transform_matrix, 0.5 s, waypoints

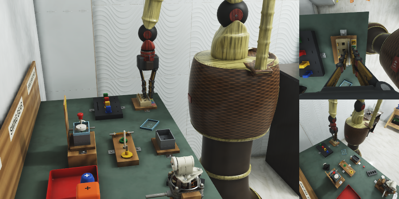R 389 -40 55, 0 0 -100, -100 -7 0, 13. Camera 558 1353 605, -12 -92 -38, -99 13 0
matrix: 0.073 -0.997 0.004 0.389 -0.997 -0.073 0.003 -0.040 -0.003 -0.004 -1.000 0.055; gripper: 0.013

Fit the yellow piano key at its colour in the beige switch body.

matrix: 0.073 -0.997 0.004 0.394 -0.997 -0.073 0.003 -0.038 -0.003 -0.004 -1.000 0.088; gripper: 0.030
